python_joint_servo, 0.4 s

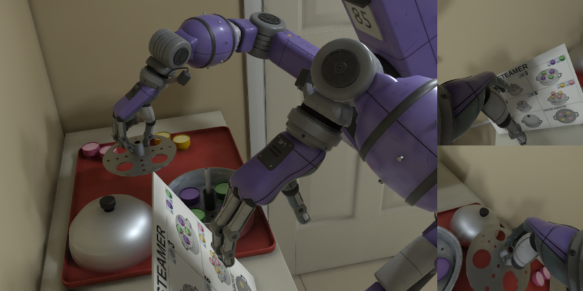R joints 2 108 49 101 91 -64 27, 560 -377 145, 0 0 -100, 100 0 0, 16, tips 15 30 124, 24 62 125, 6 62 125, -10 41 57. L joints 155 44 -73 105 85 -102 60, 520 143 275, 0 0 -100, -100 0 0, 96, tips 15 12 123, 21 -106 124, 4 -106 125, -13 -107 122. Torso joints 238. Base. Camera 738 577 693, -31 -80 -51, -91 40 -7
right.servo_j([0.034, 1.885, 0.850, 1.758, 1.583, -1.125, 0.465])
right.gripper.move(0.016)
right.move_thumb(0.015, 0.030, 0.124)
right.move_index(0.024, 0.062, 0.125)
right.move_middle(0.006, 0.062, 0.125)
right.move_ring(-0.010, 0.041, 0.057)
left.servo_j([2.699, 0.759, -1.273, 1.827, 1.492, -1.773, 1.041])
left.gripper.move(0.096)
left.move_thumb(0.015, 0.012, 0.123)
left.move_index(0.021, -0.106, 0.124)
left.move_middle(0.004, -0.106, 0.125)
left.move_ring(-0.013, -0.107, 0.122)
torso.move(0.238)
base.move(0.000, 0.000, 0.000)

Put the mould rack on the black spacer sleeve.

right.servo_j([0.165, 1.923, 0.899, 2.006, 1.599, -1.272, 0.734])
right.gripper.move(0.002)
right.move_thumb(0.016, 0.040, 0.121)
right.move_index(0.023, 0.057, 0.123)
right.move_middle(0.006, 0.056, 0.123)
right.move_ring(-0.010, 0.042, 0.056)
left.servo_j([2.699, 0.760, -1.273, 1.828, 1.491, -1.773, 1.041])
left.move_index(0.021, -0.107, 0.123)
